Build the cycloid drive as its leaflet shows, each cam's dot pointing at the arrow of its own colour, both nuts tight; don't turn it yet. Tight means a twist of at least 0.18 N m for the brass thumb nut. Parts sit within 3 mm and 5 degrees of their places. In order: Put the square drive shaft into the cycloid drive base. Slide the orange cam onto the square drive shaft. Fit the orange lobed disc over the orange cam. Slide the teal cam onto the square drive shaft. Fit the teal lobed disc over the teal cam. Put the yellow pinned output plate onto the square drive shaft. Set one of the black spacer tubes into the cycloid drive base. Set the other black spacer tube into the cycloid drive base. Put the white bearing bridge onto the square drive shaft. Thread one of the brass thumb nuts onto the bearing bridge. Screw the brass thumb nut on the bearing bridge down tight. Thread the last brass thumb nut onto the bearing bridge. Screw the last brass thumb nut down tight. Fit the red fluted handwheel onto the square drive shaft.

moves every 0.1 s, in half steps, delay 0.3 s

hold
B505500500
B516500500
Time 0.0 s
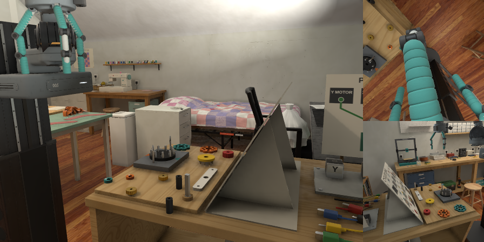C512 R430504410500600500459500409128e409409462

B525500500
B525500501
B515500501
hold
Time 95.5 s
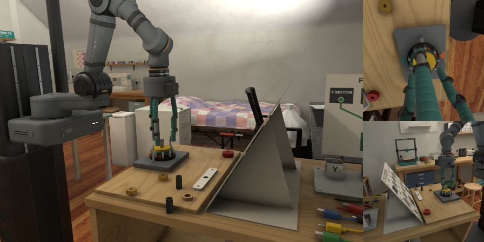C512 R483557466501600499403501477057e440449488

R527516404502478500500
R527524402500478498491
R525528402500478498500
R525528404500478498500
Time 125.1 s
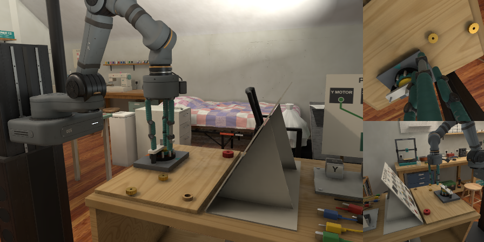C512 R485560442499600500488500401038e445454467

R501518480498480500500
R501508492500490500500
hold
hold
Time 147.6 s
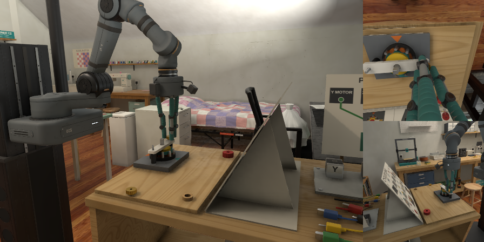C512 R489560481499600500494500600025e446453501

R502500500500526500500
hold
hold
hold
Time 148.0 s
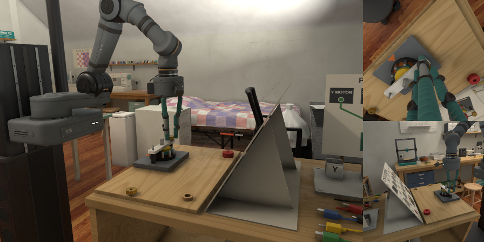C512 R489560481500600500546500589025e446453502

R502500500500498500510
R502500500500498500508
hold
R500500500500500500500
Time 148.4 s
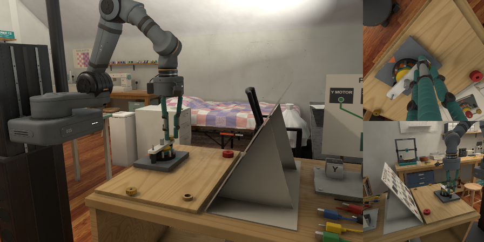C512 R489560481500600500547500588026e446453502

R500500500500496500500
R500500500500470500500
R500500500500442500500
R500500500500416500500
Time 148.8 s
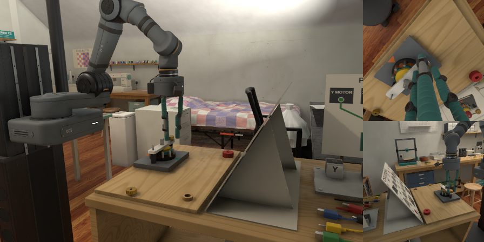C512 R489560481500600500545500589033e446453502

R498500500500396500500
R500500500500388498500
R500500500502386498500
R500500500502386500500
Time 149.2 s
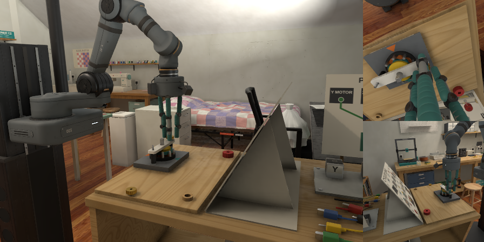C512 R489560482499600500486500599033e446452501

R500500500500388500500
R500500500500388500500
R500500500500388500500
R500500500502388500500
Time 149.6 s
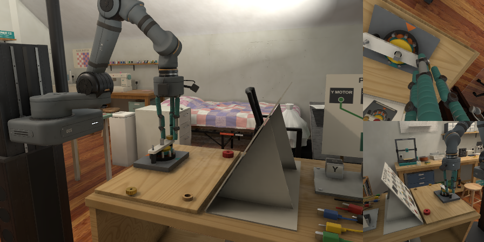C512 R489560482500600500415500553033e445451499

R500500500502386500500
R500500500502386500500
R498500500502388500500
R498500498502388500500
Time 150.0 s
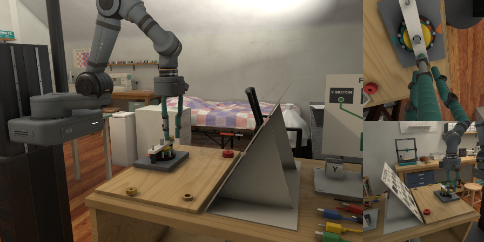C512 R490560482500600500405500469033e445451496

R500500498500388500500
R500500500500388500500
R500500502502386500500
R500500500502386500500
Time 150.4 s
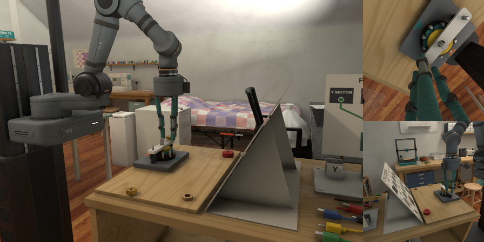C512 R489560481500600500462499408033e444450493

R500500498502388500500
R500500500502388500500
R500500500502388500500
R500500500500388500500
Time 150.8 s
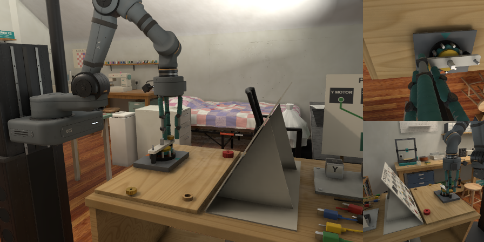C512 R489560481500600500546500411033e444450489

R500500500500388500500
R500500500502386500500
R500500500502390500500e499502490
R500500500502406500500
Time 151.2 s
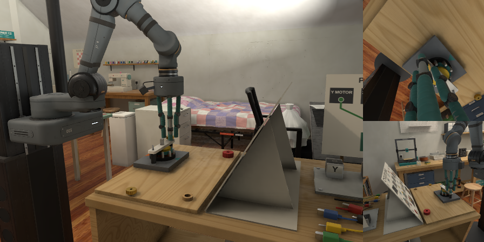C512 R489560482500600500598500478033e443450486

R500500500500428500489
R500500498500462498500
R500500500500488498500
hold
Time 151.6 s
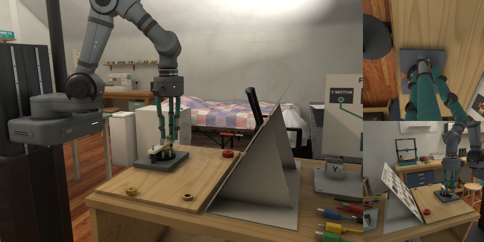C512 R489560482499600500588501547033e443451484

hold
hold
R500500500500506502495
R500500500500530502500
R500500500500558500500
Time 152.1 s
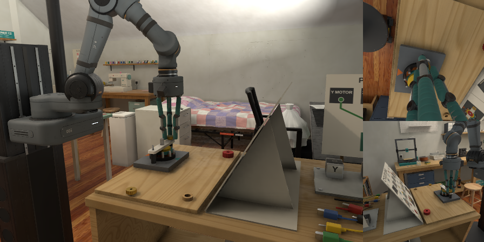C512 R489560481500600500585500552025e442450484

R500500500500586500500
R500500500500604500500
R500500500500610500500
R500500500500612500500
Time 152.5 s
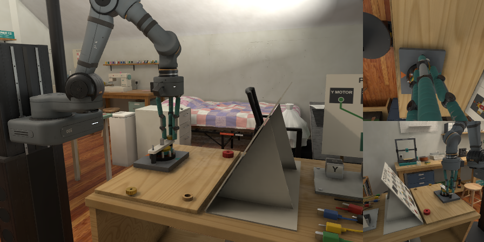C512 R489560481500600500597500523025e443450485

R502500500500614500500
R502500500500614500500
R502500500500612500500
R502500500500612500500
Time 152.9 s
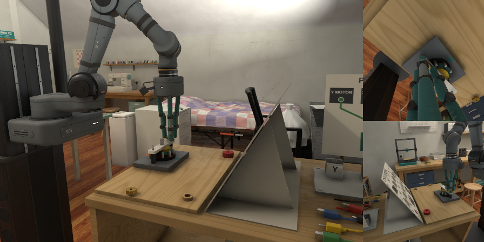C512 R489560482500600500581500442025e443450488

R502500500500614500500e504500524
R502500500498614500500
R502500500498612502500
R502500500500612500500
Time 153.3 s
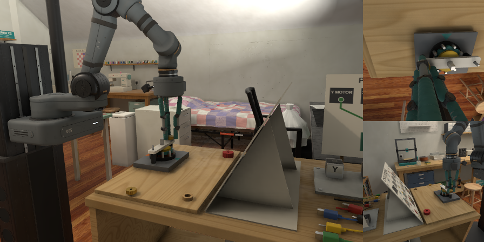C512 R489560482500600501508501400025e444450492

R500500500500612500500
R500500500498614500500
R500500500498614500500
R500500500500612500500
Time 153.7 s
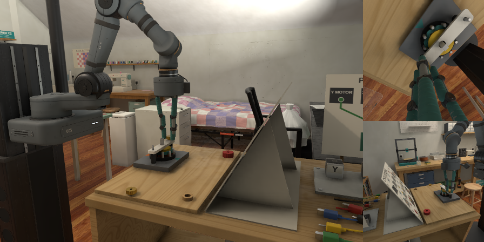C512 R489560482500600501429500430025e445451495

R500500500500612500500
R500500500500614500500
R500500500500614502500
R500500500500612502500
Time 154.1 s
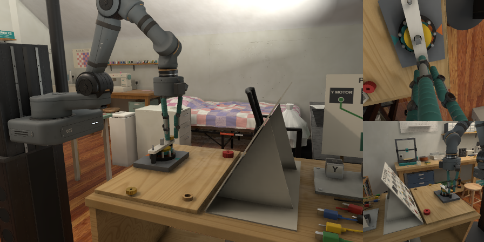C512 R489560482500600501400500509025e445451498

R500500500498612502500
R500500500498614502500
R500500500498614500500
R500500500500610500500
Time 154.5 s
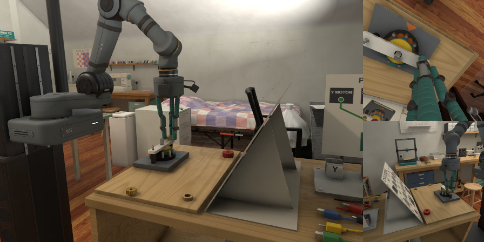C512 R489560482500600501443499582025e446452500

R500500500500594500500
R500500500500572500500
R500500500500540502500
hold
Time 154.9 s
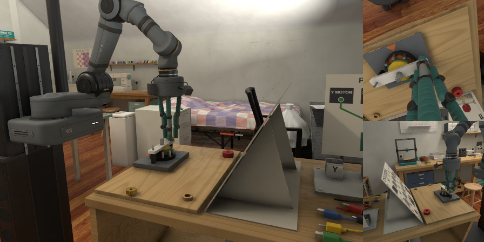C512 R489560481500600500524500597025e446453502

hold
R500500502500500500510
R500500502500500500508
hold
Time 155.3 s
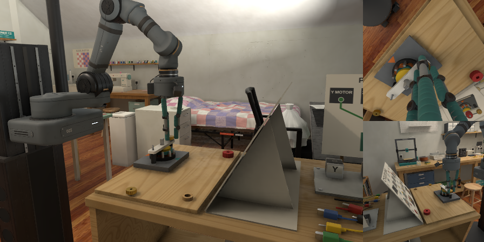C512 R489560481499600500547500588025e446453502

hold
R500500498500494500500
R500500498500470500500
R500500500500442498500
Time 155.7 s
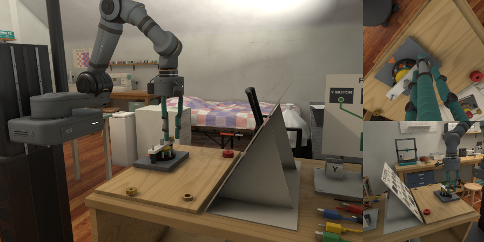C512 R489560482499600500547500588033e446453503

R500500500500416498500
R500500500500396500500
R500500500500388500500
R500500500502388500500
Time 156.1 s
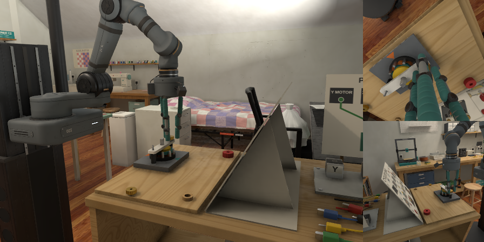C512 R489560482500600500518500598033e445453502

R500500500502388500500
R500500500500386500500
R500500500500386498500
R500500500502388498500
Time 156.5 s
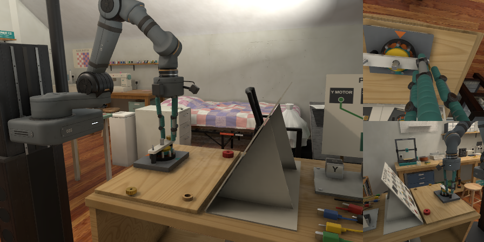C512 R489560482500600500438500578033e446452499

R498500498502388500500
R500500498500386500500
R500500500500388500500
R500500500502388500500
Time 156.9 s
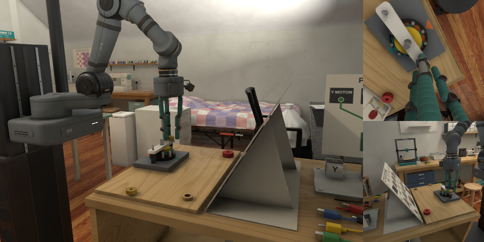C512 R489560482500600500400500502033e445451497

R500500500502386500500
R500500500500388500500
R500500500500388500500
R500500500502386500500
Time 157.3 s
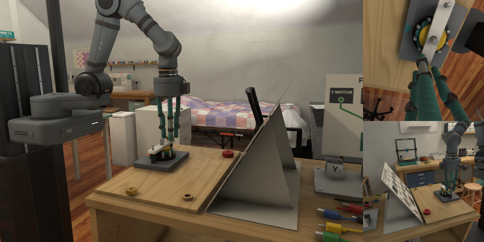C512 R489560482500600500434500425033e445450494

R500500498502386500500
R500500498502388500500
R500500500502388500500
R500500502500388500500
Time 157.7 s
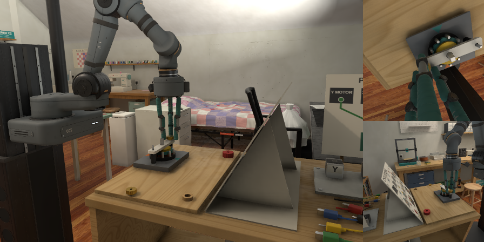C512 R489560482500600500515500401033e444450490

R500500500500388500500
R500500500502386500500
R500500500502386500500
R500500500502390500500
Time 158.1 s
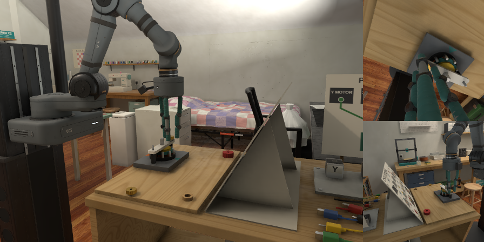C512 R489560482500600500585500448033e443450487

R500500500500408500500
R500500500500430498482
R500500500500460500500
hold
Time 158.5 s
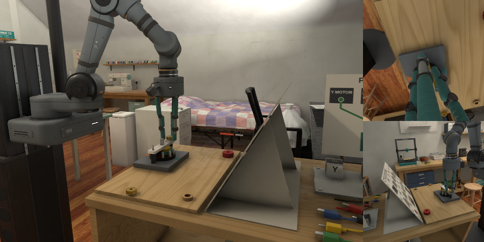C512 R489560482500600500596500529033e443451484

hold
hold
hold
hold
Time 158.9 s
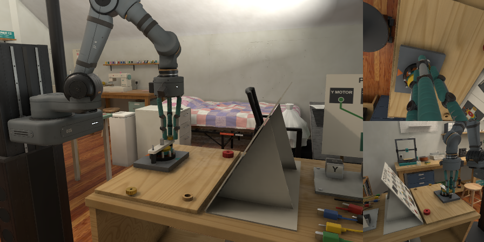C512 R489560482500600500585501552025e443451483

hold
R500500498500530500500
R500500498500562500500e499498512
R500500500500588500500
R500500500500606500500
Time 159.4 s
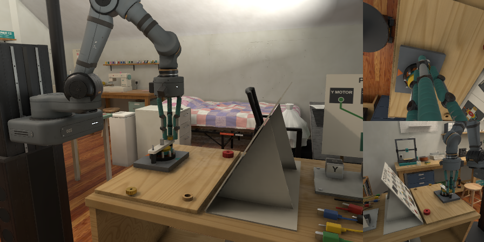C512 R489560482500600500587500549024e443451483

R500500500500614500500
R500500500500616500500
R500500500500616500500
R500500500500616500500
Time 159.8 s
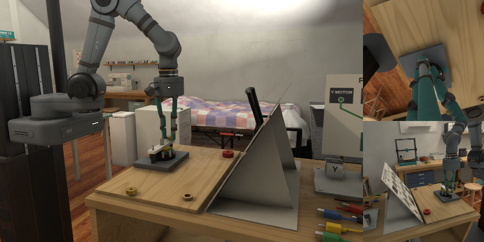C512 R489560482500600500598500480024e443450487

R500500500500616500500
R500500500500616502500
R500500500500616502500
R500500500500616502500
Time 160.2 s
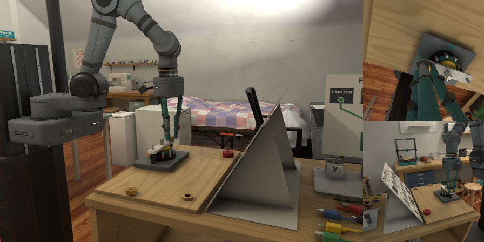C512 R489560481500600500546500411024e444450490

R500500502498614500500
R500500502498614500500
R500500502500616500500
R500500502500616500500
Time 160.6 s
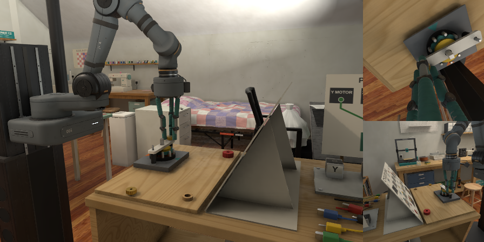C512 R489560481500600500459500409024e444450493

R502500502500616500500
R502500502500612502500
R502500500500594500500
R502500500500572500500
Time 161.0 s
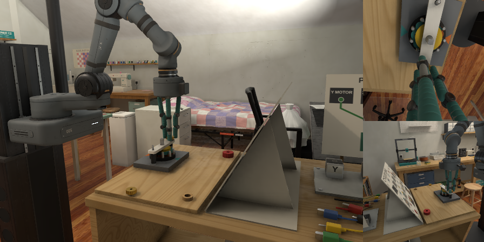C512 R489561481500600500404500473024e445451496

R502500500500564500500
R502500500500564500500
R502500500498564500500
R500500498498562500500
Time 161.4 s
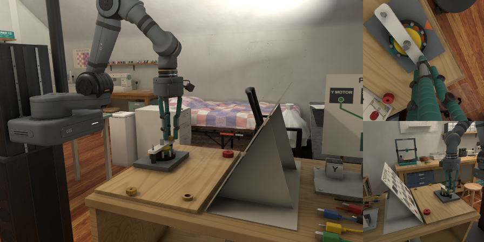C512 R489561482500600500407500536025e445451498

R500500500500564500500
R500500502502564500500
R500500502500564500500
R502500502500560500500
